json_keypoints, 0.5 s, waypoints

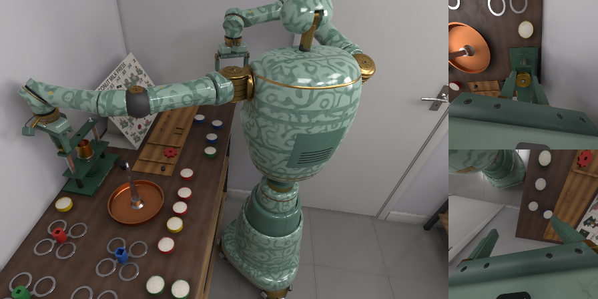R 313 161 314, 0 -1 -100, 0 100 -1, 110. L 84 821 221, 1 -2 -100, 67 74 -1, 29. Base. Camera -765 526 892, 71 -23 -67, -28 -96 4
{"right": {"points": [313.1, 161.9, 433.7, 312.7, 95.9, 314.3, 312.8, 225.9, 313.2]}, "left": {"points": [83.1, 824.1, 341.1, 100.9, 839.3, 220.9, 67.7, 803.0, 221.4]}, "base": [0.0, 0.0, 0.000]}

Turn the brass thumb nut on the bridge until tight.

{"right": {"points": [313.1, 160.5, 433.7, 313.1, 95.5, 313.7, 313.0, 225.5, 313.7]}, "left": {"points": [84.8, 824.6, 341.4, 102.0, 826.9, 221.3, 68.1, 814.5, 221.7]}, "base": [0.1, -0.1, 0.000]}
